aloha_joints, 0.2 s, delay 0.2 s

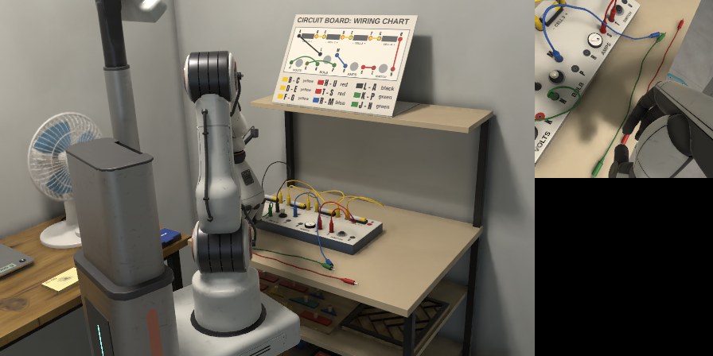R joints -52 0 124 -23 67 115, 331 354 838, -8 55 -83, 16 -82 -55, 8, tips 24 46 155, 25 88 157, 9 62 105, -14 57 94, -30 56 84. Torso joints 380. Camera -537 -967 1519, 56 75 -34, 79 -61 -5
[-0.905, 0.000, 2.158, -0.393, 1.178, 2.011, 0.06, 0.024, 0.046, 0.155, 0.025, 0.088, 0.157, 0.009, 0.062, 0.105, -0.014, 0.057, 0.094, -0.030, 0.056, 0.084, 0.380]

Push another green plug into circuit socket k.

[-1.006, 0.006, 2.191, -0.580, 1.103, 1.915, 0.06, 0.024, 0.045, 0.155, 0.025, 0.088, 0.157, 0.009, 0.062, 0.106, -0.014, 0.058, 0.094, -0.030, 0.056, 0.084, 0.380]
